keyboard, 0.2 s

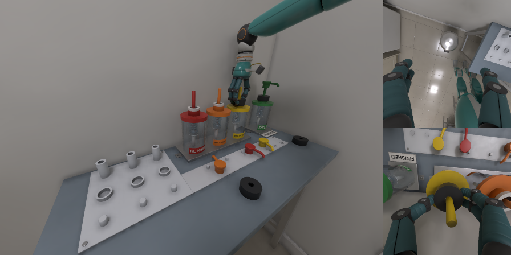R 207 116 558, 1 100 -4, -78 -2 -62, 44, tips 0 -30 145, 12 32 146, -12 31 146. L -475 -75 -24, 0 100 0, 71 0 70, 126, tips 0 75 145, 12 -74 147, -12 -74 147. Base. Head -45 24. Camera 294, 0 41 91, 100 0 0

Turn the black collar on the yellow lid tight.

R> s1 e24 l1 x15
